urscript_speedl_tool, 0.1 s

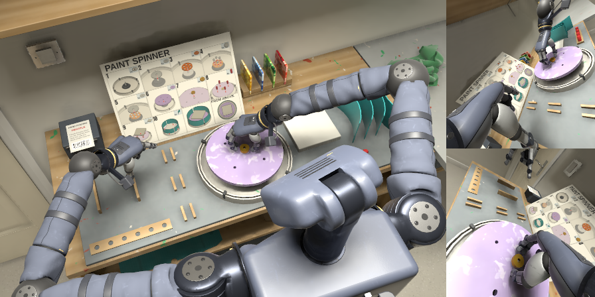R 32 1101 783, 0 100 0, -97 0 23, 38, tips 15 20 124, 24 73 125, 7 74 125, -10 40 66, -21 40 59. L -256 1020 680, 13 97 21, -52 25 -82, 72, tips 15 13 123, 16 -105 124, 6 -43 74, -10 -40 67, -21 -39 60. Base. Camera 1199, -2 82 58, 100 3 0

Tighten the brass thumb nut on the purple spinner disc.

speedl(in_tool([0.000, 0.000, 0.000, 0.01, 0.00, -1.05]), a=5) # right
rq_move(154) # right
set_thumb([0.000, 0.000, 0.000]) # right
set_index([0.000, 0.000, 0.000]) # right
set_middle([0.000, 0.000, 0.000]) # right
set_ring([0.000, 0.000, 0.000]) # right
set_little([0.000, 0.000, 0.000]) # right
speedl(in_tool([0.000, 0.000, 0.000, 0.00, 0.00, 0.00]), a=5) # left
rq_move(63) # left
set_thumb([0.000, 0.000, 0.000]) # left
set_index([0.000, 0.000, 0.000]) # left
set_middle([0.000, 0.000, 0.000]) # left
set_ring([0.000, 0.000, 0.000]) # left
set_little([0.000, 0.000, 0.000]) # left
set_base([0.000, 0.000, 0.00])
